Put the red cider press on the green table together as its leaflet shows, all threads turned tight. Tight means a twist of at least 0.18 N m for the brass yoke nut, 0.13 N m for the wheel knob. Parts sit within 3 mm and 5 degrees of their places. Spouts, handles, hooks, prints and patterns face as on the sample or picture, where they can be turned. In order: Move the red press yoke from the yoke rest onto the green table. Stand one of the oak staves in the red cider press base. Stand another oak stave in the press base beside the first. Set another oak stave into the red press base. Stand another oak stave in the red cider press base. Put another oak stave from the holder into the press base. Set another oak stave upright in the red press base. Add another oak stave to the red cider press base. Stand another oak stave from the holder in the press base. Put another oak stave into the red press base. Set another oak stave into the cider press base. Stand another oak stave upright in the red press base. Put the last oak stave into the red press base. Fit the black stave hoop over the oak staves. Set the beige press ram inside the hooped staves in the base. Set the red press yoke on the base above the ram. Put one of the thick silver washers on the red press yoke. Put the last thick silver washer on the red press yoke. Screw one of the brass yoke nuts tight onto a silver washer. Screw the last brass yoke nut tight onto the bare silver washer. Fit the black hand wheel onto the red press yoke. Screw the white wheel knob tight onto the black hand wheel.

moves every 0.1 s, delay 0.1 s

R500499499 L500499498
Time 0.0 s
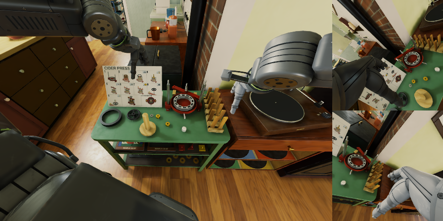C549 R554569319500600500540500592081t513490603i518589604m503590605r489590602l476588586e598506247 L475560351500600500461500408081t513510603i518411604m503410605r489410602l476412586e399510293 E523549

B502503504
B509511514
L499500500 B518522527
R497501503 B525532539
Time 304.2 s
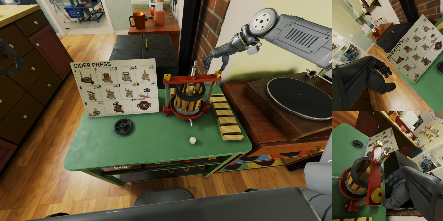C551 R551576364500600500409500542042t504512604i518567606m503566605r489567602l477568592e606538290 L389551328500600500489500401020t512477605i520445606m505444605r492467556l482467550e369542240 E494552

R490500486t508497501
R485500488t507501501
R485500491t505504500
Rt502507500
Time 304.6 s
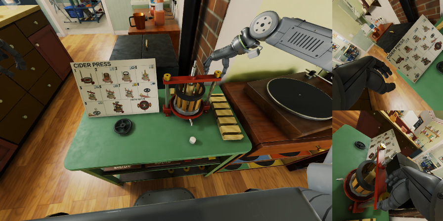C551 R549576359500600500410500543049t512505605i518567606m503566605r489567602l477568592e608538288 L389551328500600500489500401020t512477605i520445606m505444605r492467556l482467550e369542241 E494552

R495499497t500506500
Rt499504500
hold
hold
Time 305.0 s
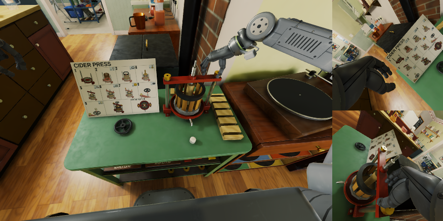C551 R546576358500600500410500543043t513511605i518567606m503566605r489567602l477568592e608538288 L389551328500600500489500401020t512477605i520445606m505444605r492467556l482467550e369542241 E494552

R498500506e494495505
R496500513e489496511
R497499517e487496513
R500499517
R505500516t495501500
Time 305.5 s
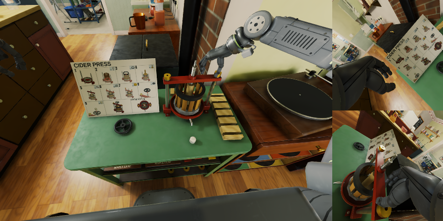C551 R545576361500600500409500543043t517511605i518567606m503566605r489567602l477568592e605537291 L389550328500600500489500401020t512477605i520445606m505444605r492467556l482467550e369541241 E494552

R510500513t492499500
R515500508t491496500
R519500504t491493500
R521501503t493490500
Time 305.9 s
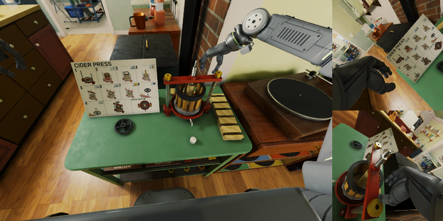C551 R547576366500600500410500543034t514520604i518567606m503566605r489567602l477568592e604537293 L389551328500600500489500401020t512477605i520445606m505444605r492467556l482467550e370541241 E494552

R521501503t498487500
R519500495t500489500
R514499486t503497500
R503499482t504502501
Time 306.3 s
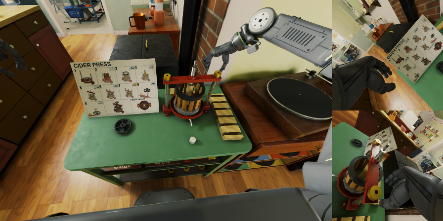C551 R553576367500600500410500543045t508509604i518567606m503566605r489567602l477568592e604538292 L389551328500600500489500401020t512477605i520445606m505444605r492467556l482467550e369542241 E494552

R492499483t504504501
R487500485t503503500
R486500487
R485499490t502503500
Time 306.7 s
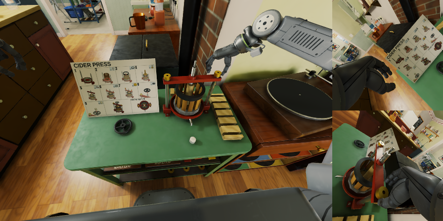C551 R552576362500600500410500543044t511510605i518567606m503566605r489567602l477568592e607539288 L389551328500600500489500401020t512477605i520445606m505444605r492467556l482467550e369542241 E494552

R485499492t502506500e497495502
R491499491t502507500
R500499489t501508500
R512499496
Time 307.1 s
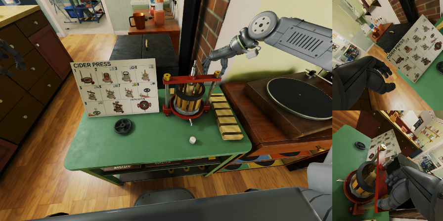C551 R548576359500600500409500543044t513510605i518567606m503566605r489567602l477568592e608537288 L389550328500600500489500401020t512477605i520445606m505444605r492467556l482467550e369541241 E494552

R519499504t499500500
R514500511
R504500512t499498500
R495500505
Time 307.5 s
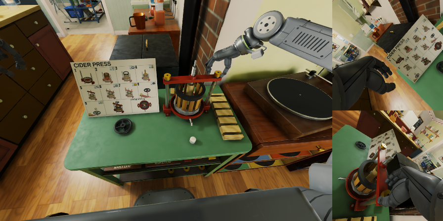C551 R552576359500600500410500543040t513514605i518567606m503566605r489567602l477568592e609538287 L389550328500600500489500401020t512477605i520445606m505444605r492467556l482467550e369541241 E494552

R492499497
R493499494
Rt499504500
Rt499505500
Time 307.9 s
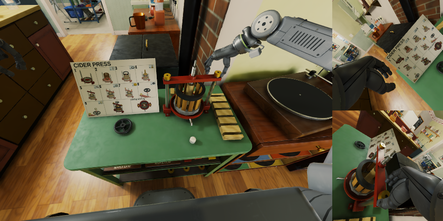C551 R550576360500600500410500543046t512508605i518567606m503566605r489567602l477568592e608538288 L389550328500600500489500401020t512477605i520445606m505444605r492467556l482467550e369541241 E494552

Rt500506500
Rt500507500
Rt500507499
Rt500508499
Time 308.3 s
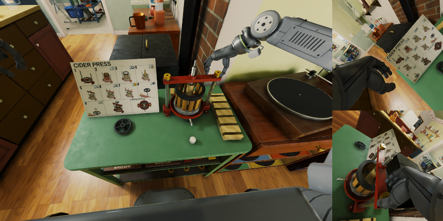C551 R550576359500600500410500543045t512509605i518567606m503566605r489567602l477568592e608538288 L389550328500600500489500401020t512477605i520445606m505444605r492467556l482467550e369541241 E494552

hold
hold
R493500499t499508499
R489500498
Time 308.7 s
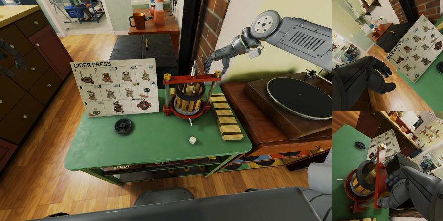C551 R550576359500600500410500543043t513511604i518567606m503566605r489567602l477568592e608538288 L389550328500600500489500401020t512477605i520445606m505444605r492467556l482467550e369541241 E494552

R492499493
R501499490
R512499496t497505500
R519499504t499499501
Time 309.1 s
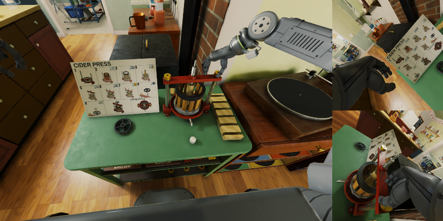C551 R548576358500600500410500543037t513517604i518567606m503566605r489567602l477568592e608538287 L389550328500600500489500401020t512477605i520445606m505444605r492467556l482467550e369541241 E494552

R514500511t500495501e496498504
R504500512t499493501
R495500505t498494500
R491500497t497497500
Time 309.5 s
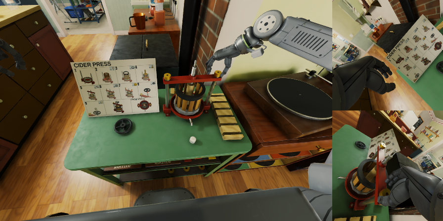C551 R552576360500600500410500543041t515513605i518567606m503566605r489567602l477568592e608538288 L389550328500600500489500401020t512477605i520445606m505444605r492467556l482467550e369541241 E494552

R487500494
R486500494t497503500
R492500491t499505500
R501500489t499507500
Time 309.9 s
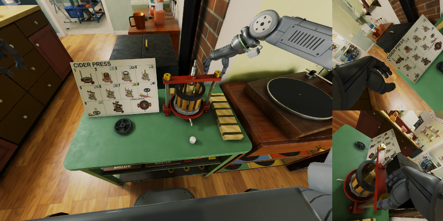C551 R548575359500600500410500543048t512506605i518567606m503566605r489567602l477568592e607537288 L389550328500600500489500401020t512477605i520445606m505444605r492467556l482467550e369541241 E494552

R512500495t500507499
R519499504t501503500
R514499511
R504499512t501499500
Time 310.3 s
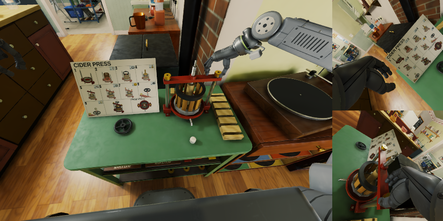C551 R551576358500600500410500543041t511513604i518567606m503566605r489567602l477568592e609538286 L389550328500600500489500401020t512477605i520445606m505444605r492467556l482467550e369541241 E494552

R494500505
R492500496
R500499492
R508499492t499505500
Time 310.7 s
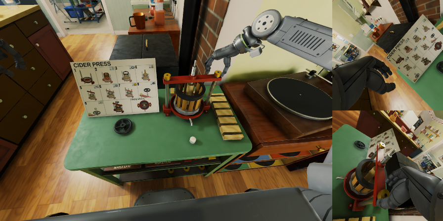C551 R551576361500600500410500543045t514509604i518567606m503566605r489567602l477568592e608538288 L389550328500600500489500401020t512477605i520445606m505444605r492467556l482467550e369541241 E494552

R512499498t500505500
R511500503t500503500i499497500m500497500r500497500l500497500
R508500504t500507500i499491500m500491500r500492500l500492500
R505499502t500512500i500488500m500488500r500488500l500488500
